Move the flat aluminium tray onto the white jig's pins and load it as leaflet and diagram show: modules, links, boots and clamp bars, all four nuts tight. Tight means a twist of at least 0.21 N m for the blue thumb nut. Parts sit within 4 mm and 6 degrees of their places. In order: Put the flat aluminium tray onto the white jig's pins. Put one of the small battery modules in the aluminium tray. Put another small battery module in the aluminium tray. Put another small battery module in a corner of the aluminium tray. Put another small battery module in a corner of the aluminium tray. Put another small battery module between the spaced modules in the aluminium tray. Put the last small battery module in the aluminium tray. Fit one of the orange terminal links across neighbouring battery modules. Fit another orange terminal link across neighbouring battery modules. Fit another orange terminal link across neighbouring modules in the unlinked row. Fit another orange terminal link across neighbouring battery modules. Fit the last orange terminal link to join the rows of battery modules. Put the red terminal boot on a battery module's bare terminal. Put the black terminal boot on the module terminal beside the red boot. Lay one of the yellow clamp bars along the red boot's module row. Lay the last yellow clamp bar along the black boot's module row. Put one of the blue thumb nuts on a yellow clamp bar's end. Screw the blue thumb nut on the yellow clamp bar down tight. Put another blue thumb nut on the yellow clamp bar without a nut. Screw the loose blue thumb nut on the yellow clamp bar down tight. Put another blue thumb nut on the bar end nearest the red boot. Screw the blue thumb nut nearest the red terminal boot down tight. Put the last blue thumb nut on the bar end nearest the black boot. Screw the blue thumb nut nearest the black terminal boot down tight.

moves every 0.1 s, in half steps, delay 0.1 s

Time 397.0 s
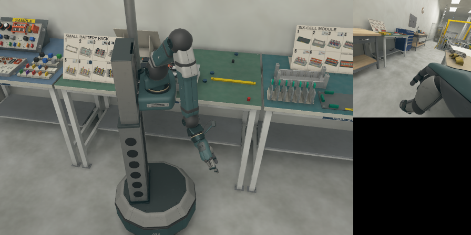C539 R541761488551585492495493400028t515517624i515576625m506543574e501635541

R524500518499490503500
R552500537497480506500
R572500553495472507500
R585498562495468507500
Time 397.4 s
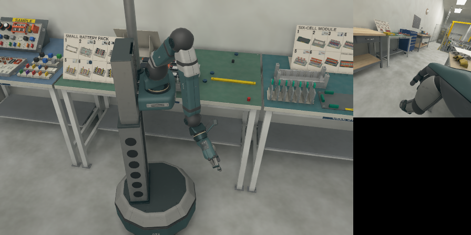C539 R548761494549587495506492401028t515517624i515576625m506543574e506635544

R588498564495468507500
R592498567495466507500
R590500571494466506500
R587500574494468506500
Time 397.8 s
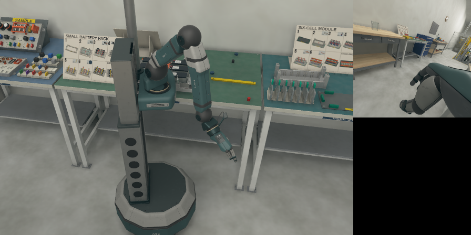C539 R564761506545589503528489405028t515517624i515576625m506543574e512634549

R581500580494468506500
R575498588494466506500
R568498593494466506500
R566498594494468506500
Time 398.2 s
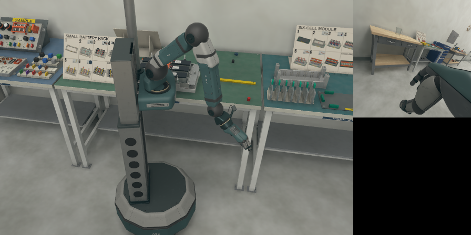C539 R581761522539592508551486415028t515517624i515576625m506543574e520635557

R565498596493468504500
R562500598493466504500
R558500600493468504500
R555498602492468502500
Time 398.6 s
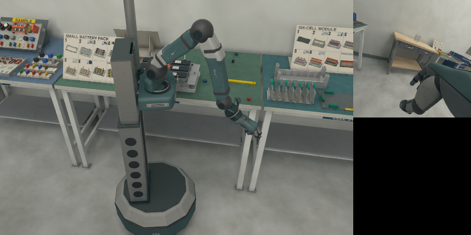C539 R596761545531594512573484433028t515517624i515576625m506543574e527635569

R545500606492468502500
R537500608493468504500
R531500609492468502500
R528498611492468502500
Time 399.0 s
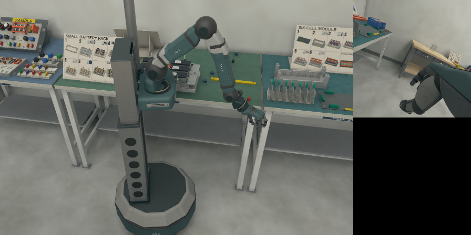C539 R604761564526596513585483451028t515517624i515576625m506543574e530636577

R526500612492468502500
R524500613492468502500
R520500613494470501500
R515498614493470500500
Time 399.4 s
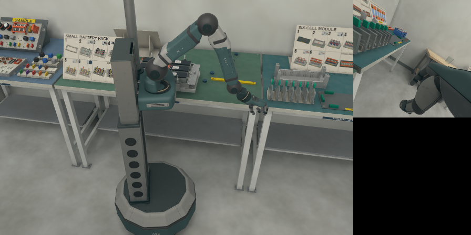C539 R610761590521597512596482477028t515517624i515576625m506543574e533637590

R506498614493468500500
R497500615493470500500
R489500613493470500500
R485500613493470500500
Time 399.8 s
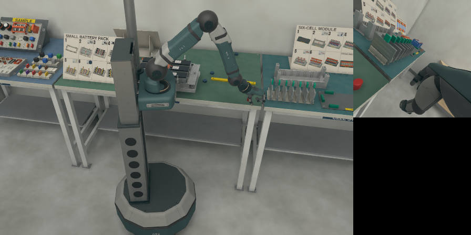C539 R611761611519598511598481498028t515517624i515576625m506543574e533637598

R485498613493470500500
R485498613493470500500
R483500614492470498500
R478500613492470498500
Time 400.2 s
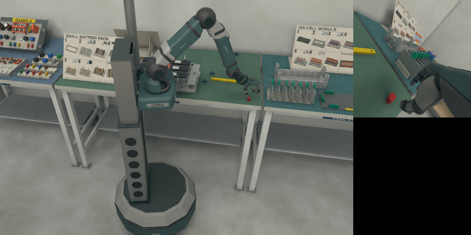C539 R607761638517598508595482524028t515517624i515576625m506543574e531638611

R468500609494470497500
R460500606494470497500
R454500603494470497500
R448500602494470497500
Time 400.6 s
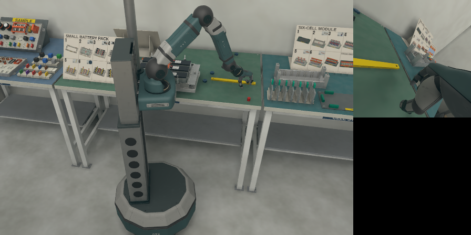C539 R601761660517598506587482546028t515517624i515576625m506543574e528639621

R445498601494470497500
R447498600494472497500
R446500598494472497500
R443500600494472497500
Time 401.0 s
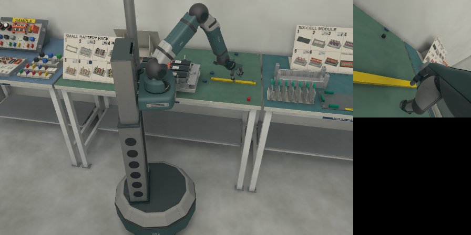C539 R591761679518598505575483563028t515517624i515576625m506543574e524639628

R435500596495472496500
R429500590495472496500
R424500584495472496500
R419500580495472496500
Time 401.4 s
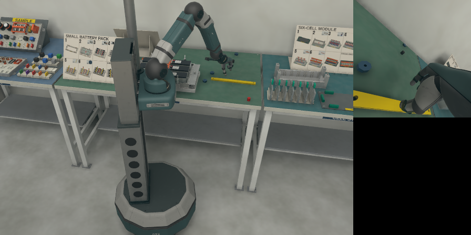C539 R578761699520598504560484579028t515517624i515576625m506543574e518640637

R415500577494472494500
R414500575494470494500
R414500575497472495500
R416500574497472495500
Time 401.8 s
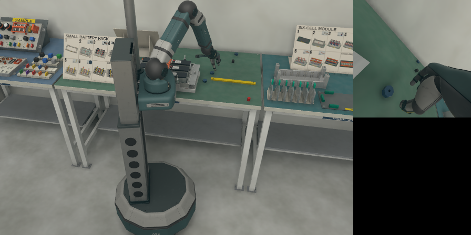C539 R559761717524597505538486592028t515517624i515576625m506543574e508641646

R412500572497472495500
R406500566497472495500
R404498558497472495500
R400500551496472493500
